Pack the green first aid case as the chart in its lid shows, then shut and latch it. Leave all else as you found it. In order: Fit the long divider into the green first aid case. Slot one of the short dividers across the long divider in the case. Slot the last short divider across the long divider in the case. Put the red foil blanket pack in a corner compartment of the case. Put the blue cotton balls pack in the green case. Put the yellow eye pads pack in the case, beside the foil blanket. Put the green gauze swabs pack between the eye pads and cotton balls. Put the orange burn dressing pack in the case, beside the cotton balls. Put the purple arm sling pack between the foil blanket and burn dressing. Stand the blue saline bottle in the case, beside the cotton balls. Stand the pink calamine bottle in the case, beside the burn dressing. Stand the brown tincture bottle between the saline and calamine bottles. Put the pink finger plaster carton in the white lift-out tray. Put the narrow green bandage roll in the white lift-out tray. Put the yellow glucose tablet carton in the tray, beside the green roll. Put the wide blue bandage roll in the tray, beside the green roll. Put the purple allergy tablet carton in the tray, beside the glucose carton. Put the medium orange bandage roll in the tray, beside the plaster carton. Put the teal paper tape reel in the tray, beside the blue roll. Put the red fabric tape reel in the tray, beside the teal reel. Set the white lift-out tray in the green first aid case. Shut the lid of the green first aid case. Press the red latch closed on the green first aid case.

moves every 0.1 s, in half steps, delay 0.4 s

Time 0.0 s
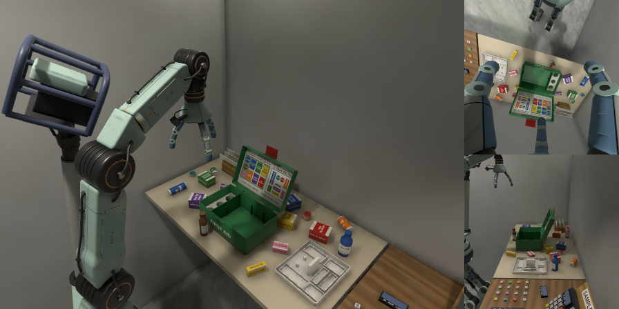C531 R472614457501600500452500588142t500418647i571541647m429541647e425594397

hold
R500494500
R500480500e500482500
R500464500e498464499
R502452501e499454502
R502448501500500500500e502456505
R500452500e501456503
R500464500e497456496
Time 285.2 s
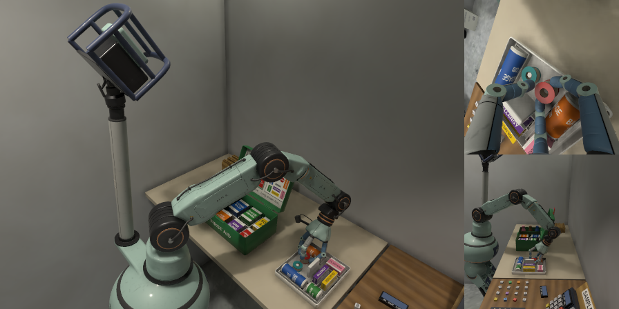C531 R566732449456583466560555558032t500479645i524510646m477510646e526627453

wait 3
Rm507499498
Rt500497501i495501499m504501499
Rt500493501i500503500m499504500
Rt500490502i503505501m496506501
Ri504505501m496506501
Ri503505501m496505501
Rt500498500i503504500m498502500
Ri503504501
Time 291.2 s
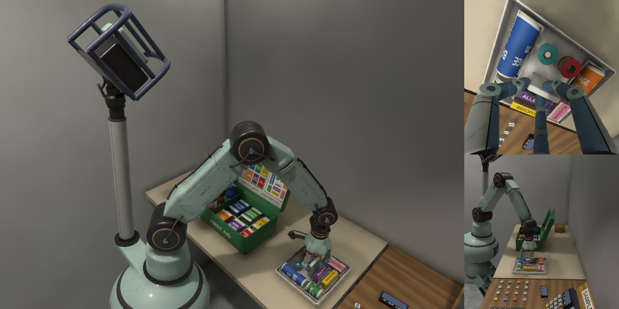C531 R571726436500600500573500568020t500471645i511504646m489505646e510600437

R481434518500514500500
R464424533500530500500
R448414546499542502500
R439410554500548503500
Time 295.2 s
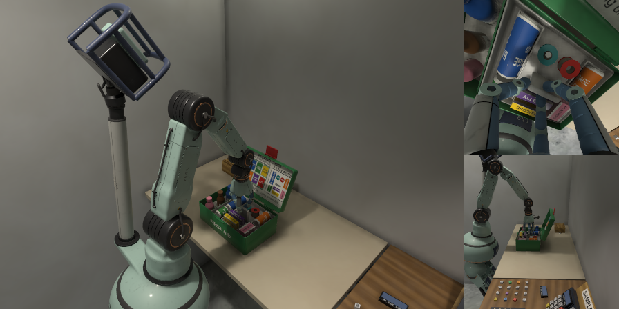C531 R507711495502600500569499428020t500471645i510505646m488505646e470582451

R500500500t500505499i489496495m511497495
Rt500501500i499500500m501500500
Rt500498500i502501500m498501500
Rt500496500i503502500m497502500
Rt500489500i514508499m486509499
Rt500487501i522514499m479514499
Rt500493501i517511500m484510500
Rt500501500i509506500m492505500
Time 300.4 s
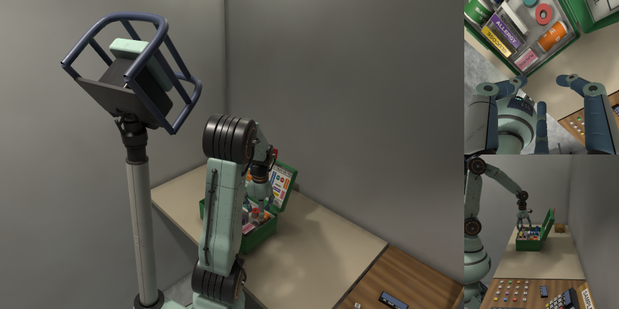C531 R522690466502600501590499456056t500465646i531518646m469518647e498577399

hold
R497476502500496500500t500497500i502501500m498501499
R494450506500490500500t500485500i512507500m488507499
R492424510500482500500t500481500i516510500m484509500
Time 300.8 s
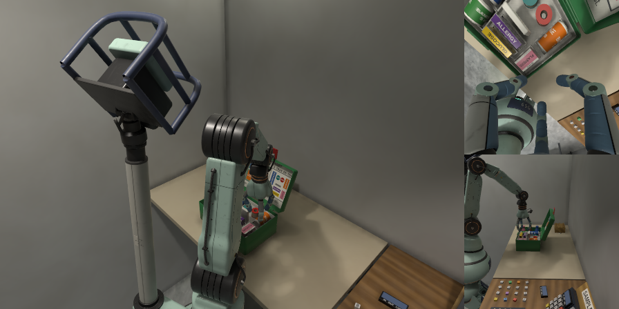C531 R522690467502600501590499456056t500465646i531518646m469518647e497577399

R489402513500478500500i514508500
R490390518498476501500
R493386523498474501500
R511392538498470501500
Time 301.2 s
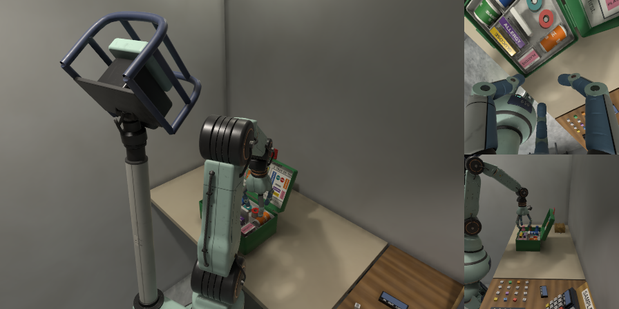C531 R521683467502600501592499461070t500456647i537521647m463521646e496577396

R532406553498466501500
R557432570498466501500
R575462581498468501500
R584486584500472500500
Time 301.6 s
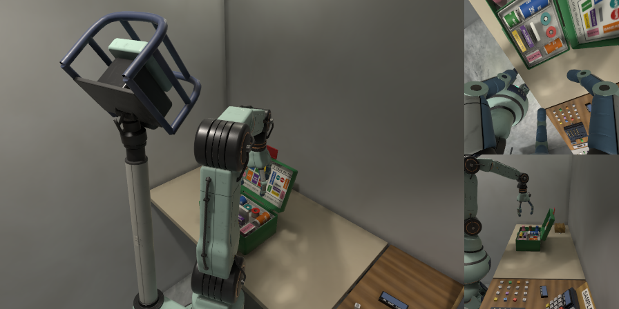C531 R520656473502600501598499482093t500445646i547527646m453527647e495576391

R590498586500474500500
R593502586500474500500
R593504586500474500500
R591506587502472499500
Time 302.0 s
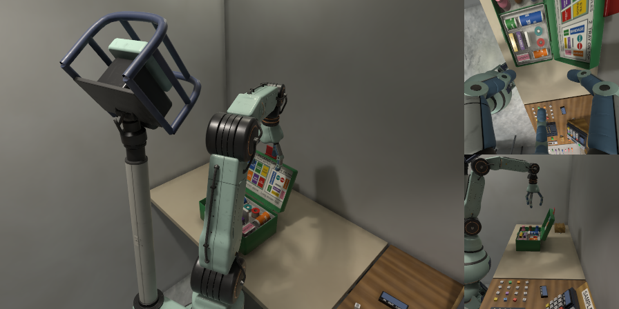C531 R533645487500600500600499504093t500445646i547527646m453527647e499579403

R582510588502470499500
R552530592501466497500
R511552591499460498500
R461564573500462500500
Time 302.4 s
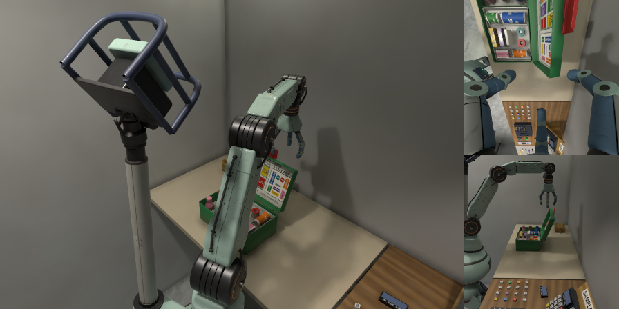C531 R555645508500600500596500526093t500445646i547527646m453527647e515594431

R424568549500468500500
R407562529502472499500
R411564524503476501500
R434562519501482502500
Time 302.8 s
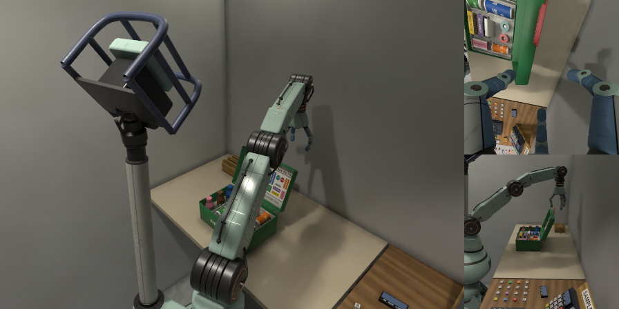C531 R560653525500600499587500549093t500445646i547527646m453527647e523613448

R461558512500490500500
R482550504500496500500
R491542501
R498524501
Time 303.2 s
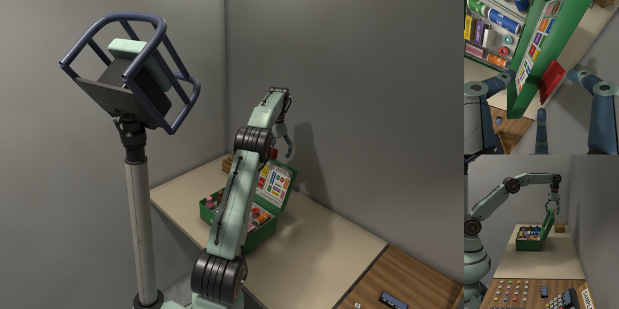C531 R540668532500600500575500566093t500445646i547527646m453527647e513609449

hold
hold
hold
R492496491
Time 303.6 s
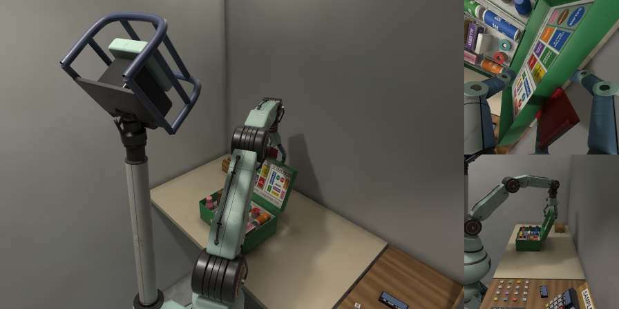C531 R537677533500600500573500568093t500445646i547527646m453527647e511609450

R484490482
R474480473503498498500
R465474465505500497500
R453470454506500494500m499500500
R442470447506500491500
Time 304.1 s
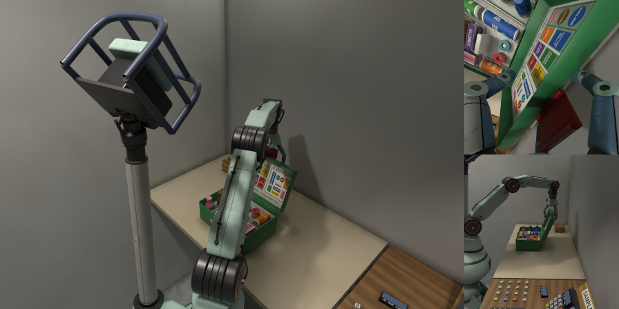C531 R536677531500600500574500568093t500445646i547527646m453527647e511606448

R434476437508500490500
R428484432508500490500
R428490432508500490500
R429496431508500490500t500498500i501500500m499501500
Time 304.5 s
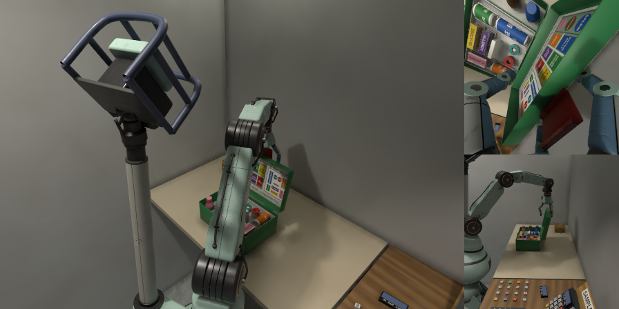C531 R529672525503600503573496568094t500445646i548528646m453527647e506597439

R431510434509500492500
R434526437509500492500t500495500i504502500m496502500
R438544442509500488500
R445558449512500485500t500495500i505503500m495503500
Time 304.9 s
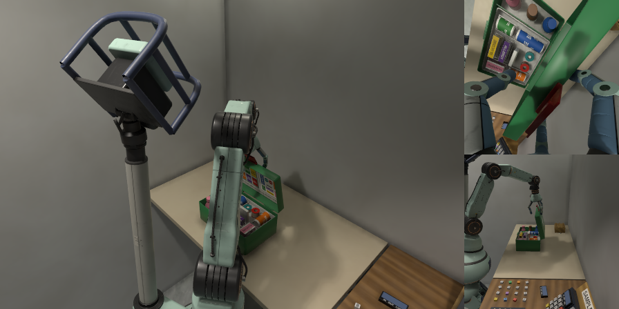C531 R514668511511599510572485567094t500445646i548528646m452527647e498584420

R452568457514500484500t500497500
R461570463514500484500t500496500i504502500m496502500
R468570470513500487500t500496500i503502500m497502500
R475568478513502490500t500495500i503502500m496502500
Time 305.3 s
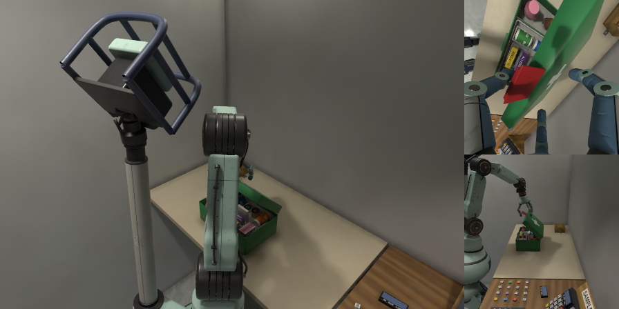C531 R499673497519596518570474566101t500441646i551529646m450529647e494579406

R481560484511502491500
R488550488507500493500t500498500
R493538493506500494500
R495528496504500495500t500501500
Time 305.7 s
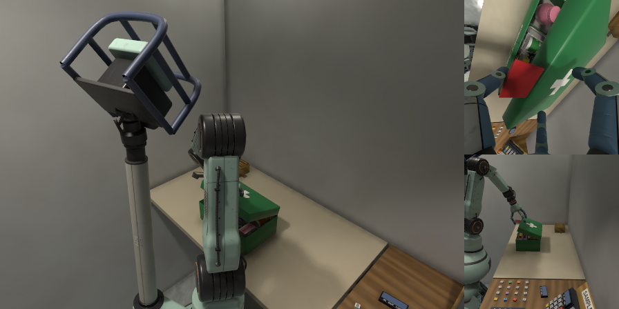C531 R489690488531591529566457562113t500435646i555532647m445532647e491579406

R498522497502500496500t500502500
R499516498
R500512500502500499500t500502500
R500510500t500503501
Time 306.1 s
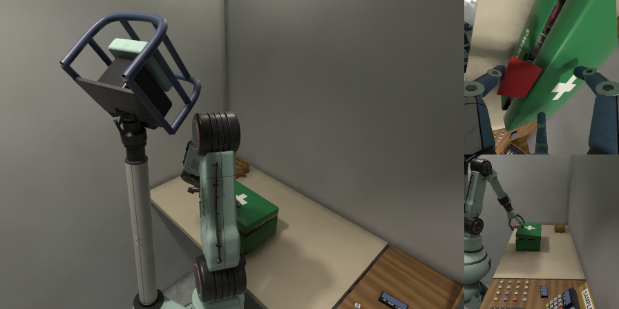C531 R487701485536587534564450559117t500431646i556533647m443533647e488581413

R500510500502500499500
R500508500
R500508500502500499500t500503501
R500508500t500504500
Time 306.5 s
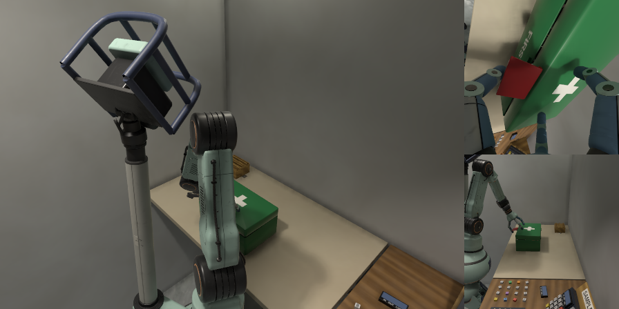C531 R486704485538586535563449558117t500432646i556533647m443533647e487582415

R499506498
R495502496
R494500494
R493500493498500501500t500499500
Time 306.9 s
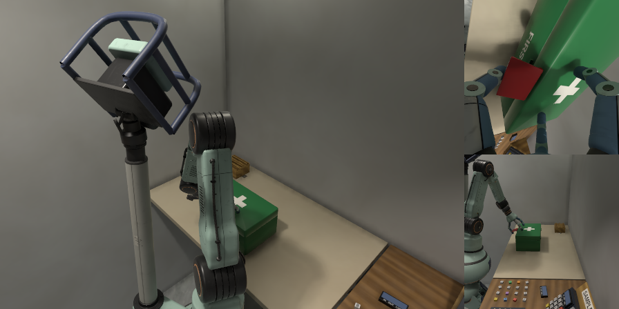C531 R486706485538585536562448558116t500433647i556533647m443533647e486582417

R495500496t500498500
hold
hold
R497494495490500511500
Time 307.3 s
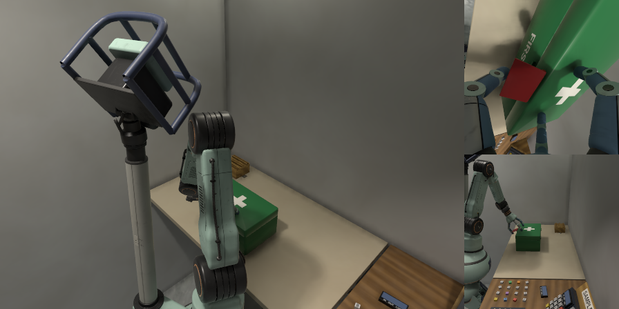C531 R485707484538585536562447558114t500436647i556533647m443533647e486582417

R493488493479502520500
R493484497477500524500
R498482501479500522500
R506482506480500521500
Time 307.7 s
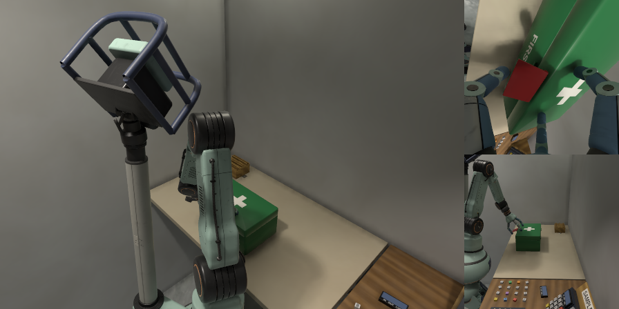C531 R485707483537586534563449559115t500434647i556533647m443533647e485582417

R508482509482500520500
R513482513488500515500
R519486519492500510500
R521502520
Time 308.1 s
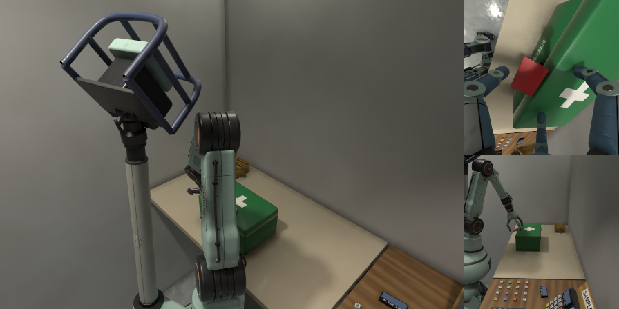C531 R484703483522596520570470565115t500434647i556533647m443533647e489581413

R520518518
R511524510506500491500
R501518502516500483500
R497512495520500479500
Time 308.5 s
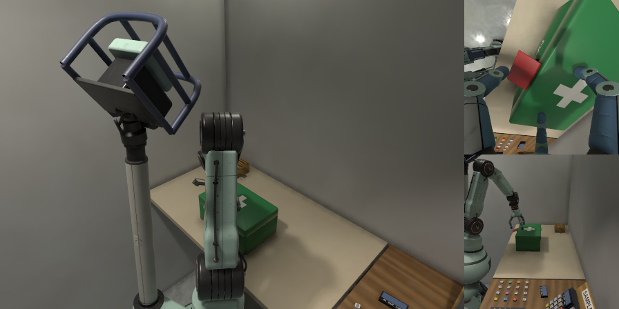C531 R487700486512599512573483567115t500434647i556533647m443533647e492581413

R499510498520500479500
R502508503517500482500
R503506505514500484500
R505504504510500489500
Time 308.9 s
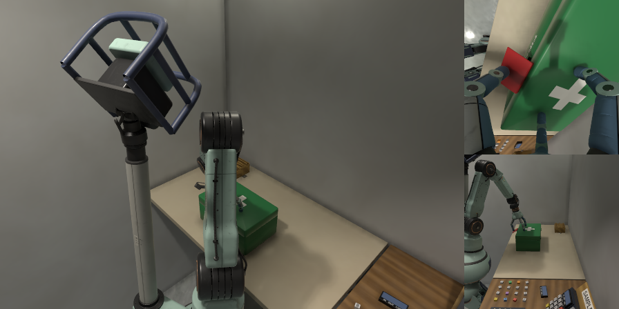C531 R489704488522595520570470565115t500434647i556533647m443533647e491582416

R505504504509500492500
R505502504507500493500
R503500505504500495500
R503500505
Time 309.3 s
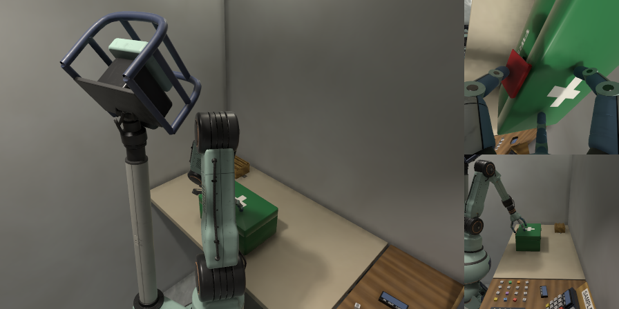C531 R490706489532590529566457561115t500434647i556533647m443533647e489582417

R505502504502500499500
R505502504
R504500502
hold
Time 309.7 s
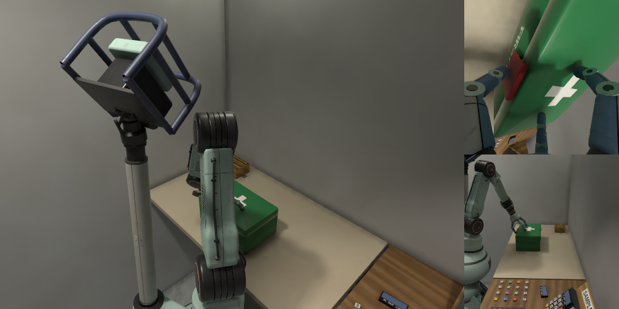C531 R491706490536588533564452559116t500433646i556533647m443533647e488583418

Rt500503501
hold
hold
R491484494498500501500t500490500i511506500m490506499
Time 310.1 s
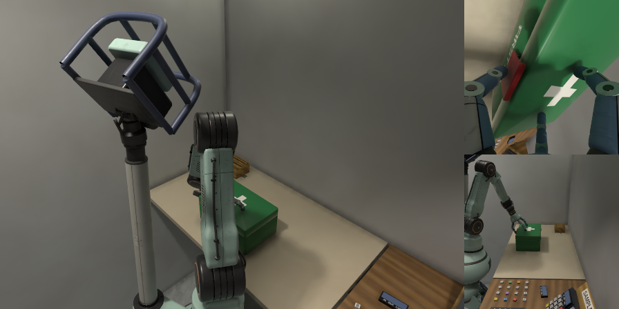C531 R491706490536587533564451559117t500432646i556533647m443533647e488583418

R483462484493500504500t500485500i515508500m486508500
R485436483483500515500i512507500
R490416487473500528500t500495500
R493404493466500537500t500499500
R490398495463500539500
R489414497469500533500
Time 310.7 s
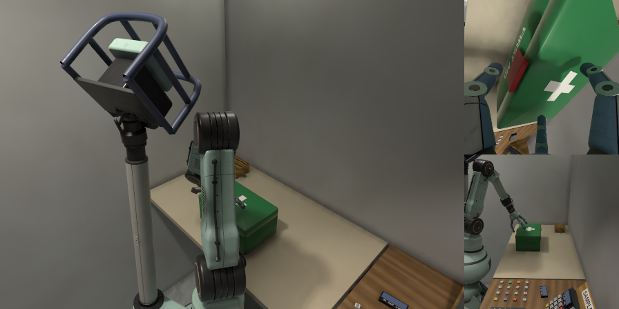C531 R489698487531591528567458562142t500419647i570540647m430540647e490580411

R492440498480500524500
R496466498488500515500
hold
hold
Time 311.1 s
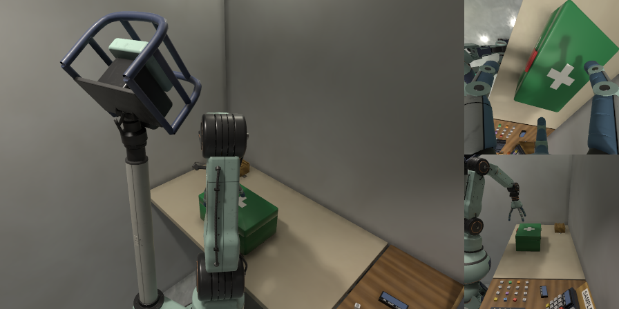C531 R487680486509599507573488567142t500417647i571541647m429541647e493578404

hold
hold
hold
hold
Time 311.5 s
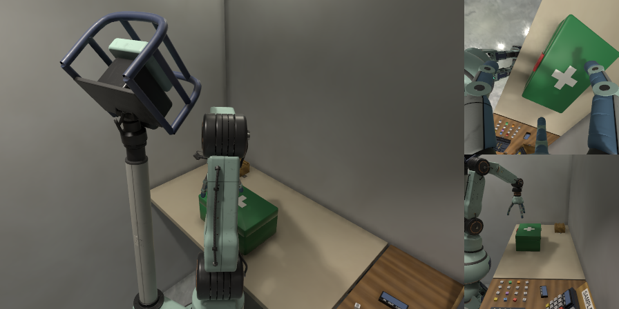C531 R486674485500600500574500568142t500417647i571541647m429541647e494578405

hold
hold
hold
hold
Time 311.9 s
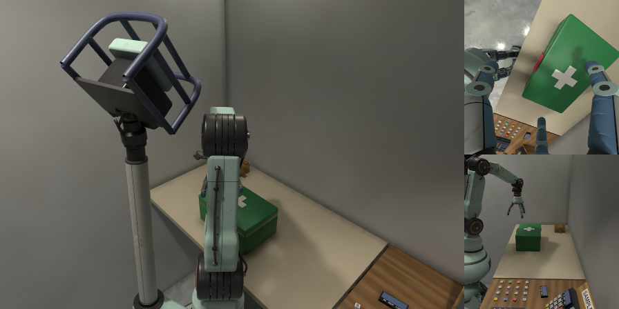C531 R486674485500600500574500568142t500417647i571541647m429541647e494578405

hold
hold
hold
hold
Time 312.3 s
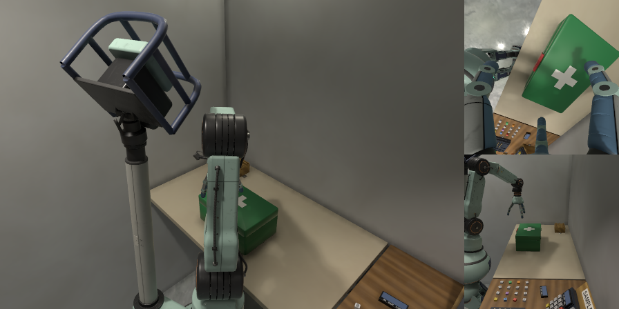C531 R486674485500600500574500568142t500417647i571541647m429541647e494578405

done
